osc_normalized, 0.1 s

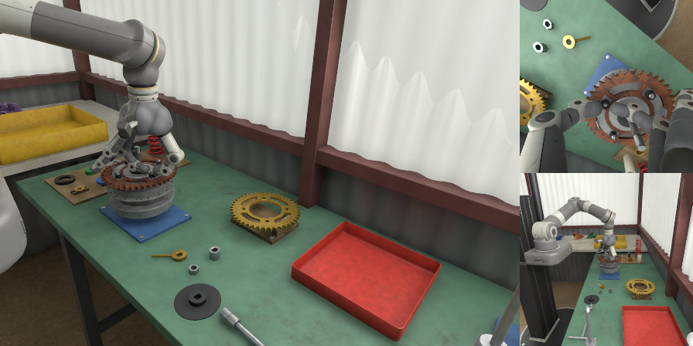R 438 115 884, 0 0 -100, -61 79 0, 12, tips 0 -18 158, 30 122 159, 0 17 160, -30 125 157. Base. Camera 140 -581 1243, 61 66 -44, 75 -66 5

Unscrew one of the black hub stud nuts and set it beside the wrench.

[-0.001, -0.004, 0.000, 0.000, 0.000, 0.038, 0.96, 0.000, 0.000, 0.000, 0.000, 0.000, 0.000, 0.000, 0.000, 0.000, 0.000, 0.000, 0.000, 0.000, 0.000, 0.000]
